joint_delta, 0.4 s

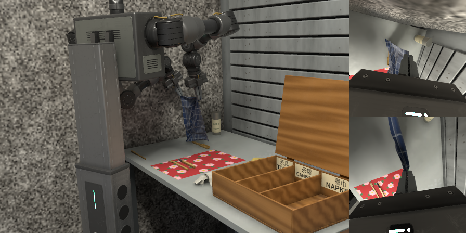R joints 95 11 -112 104 -68 -17 118, 531 -88 290, 29 1 -96, 86 -44 25, 3. L joints 27 -6 -21 100 24 -97 63, 615 95 289, 47 -18 -86, 77 -39 50, 2. Torso joints 946. Base. Camera -1255 -1229 639, 79 58 -21, 58 -81 -6

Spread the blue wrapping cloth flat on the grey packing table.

R480477491530500481553499 L462529483543502473511498 B500500500
